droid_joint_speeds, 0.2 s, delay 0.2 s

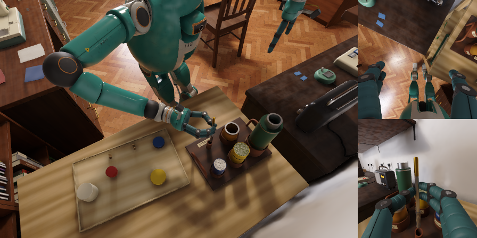R joints 39 99 -73 126 -74 -54 -118, 472 -352 184, 96 29 1, 29 -96 0, 2, tips 0 -10 144, 12 9 146, -12 9 146. L joints 110 48 -68 89 -78 100 -23, 490 81 292, 0 -1 -100, 0 -100 1, 126, tips 0 75 145, 12 -74 147, -12 -74 147. Torso joints 459. Base. Camera 588 -661 742, -35 41 -84, 79 61 -3

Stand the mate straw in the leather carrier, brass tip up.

[-0.08, -0.21, -0.04, -0.19, -0.13, -0.06, 0.01, 1.00, 0.000, 0.000, 0.000, 0.000, 0.000, 0.000, 0.000, 0.000, 0.000, 0.00, 0.00, 0.00, 0.00, 0.00, 0.00, 0.00, 0.00, 0.000, 0.000, 0.000, 0.000, 0.000, 0.000, 0.000, 0.000, 0.000, 0.000, 0.000, 0.000, 0.00]
